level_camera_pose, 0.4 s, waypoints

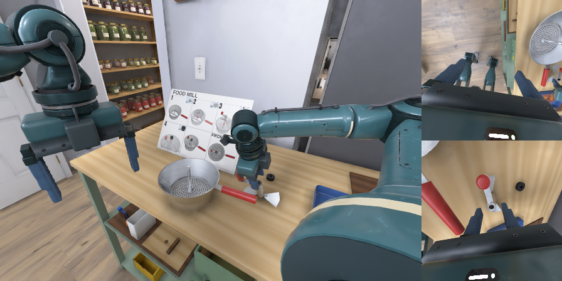R 142 356 425, 31 93 22, 45 -35 82, 42. L -194 201 244, 0 100 0, 78 0 63, 110. Base. Camera 452, 0 47 88, 100 0 0
R536589356531593522545465582042 L451550311500600500578500563110 B500500500

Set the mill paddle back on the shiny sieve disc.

R539599358530593523545465582042
